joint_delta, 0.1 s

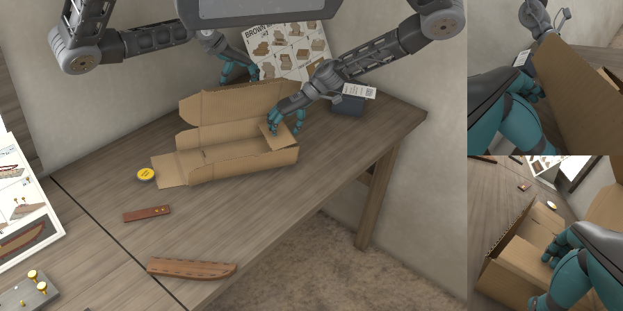R joints -4 52 -58 95 -83 31 82, 192 -173 81, 0 15 -99, -5 99 15, 53, tips 15 12 124, 21 82 125, 5 78 122, -12 82 121. L joints 18 31 -69 111 43 -54 -22, 269 -39 217, -4 -1 -100, -8 100 0, 93, tips 15 7 124, 21 -101 125, 4 -101 125, -12 -102 122. Torso joints 652. Base. Camera -913 240 966, 74 -17 -65, -21 -98 1

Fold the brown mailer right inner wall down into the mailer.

R513491484488466500537505t500500500i500500500m498511507r500500500 L500502500503501498501501t500500500i500500500r500500500 T499
